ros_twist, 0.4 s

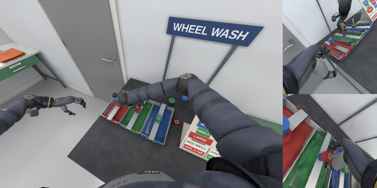R 513 -38 99, -14 -10 -99, 78 -63 -4, 39, tips 15 19 124, 24 74 126, 6 72 125, -10 43 56, -22 41 50. L 504 343 166, -10 -34 -93, -50 83 -25, 60, tips 15 -9 124, 21 -84 125, 4 -84 125, -13 -84 122, -27 -86 109. Base. Head -8 50. Camera 127 -10 714, 64 -9 -77, -14 -99 0

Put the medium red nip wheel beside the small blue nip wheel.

right_twist: {linear: {x: -0.001, y: 0.001, z: -0.024}, angular: {x: 0.00, y: 0.00, z: 0.00}}
right_gripper: {position: 0.024}
right_thumb: {thumb_x: 0.000, thumb_y: 0.000, thumb_z: 0.000}
right_index: {index_x: 0.000, index_y: 0.000, index_z: 0.000}
right_middle: {middle_x: 0.000, middle_y: 0.000, middle_z: 0.000}
right_ring: {ring_x: 0.000, ring_y: 0.000, ring_z: 0.000}
right_little: {little_x: 0.000, little_y: 0.000, little_z: 0.000}
left_twist: {linear: {x: 0.000, y: 0.000, z: 0.000}, angular: {x: 0.00, y: 0.00, z: 0.00}}
left_gripper: {position: 0.060}
left_thumb: {thumb_x: 0.000, thumb_y: 0.000, thumb_z: 0.000}
left_index: {index_x: 0.000, index_y: 0.000, index_z: 0.000}
left_middle: {middle_x: 0.000, middle_y: 0.000, middle_z: 0.000}
left_ring: {ring_x: 0.000, ring_y: 0.000, ring_z: 0.000}
left_little: {little_x: 0.000, little_y: 0.000, little_z: 0.000}
cmd_vel: {linear: {x: 0.000, y: 0.000}, angular: {z: 0.000}}
head: {pan: 0.00, tilt: 0.00}
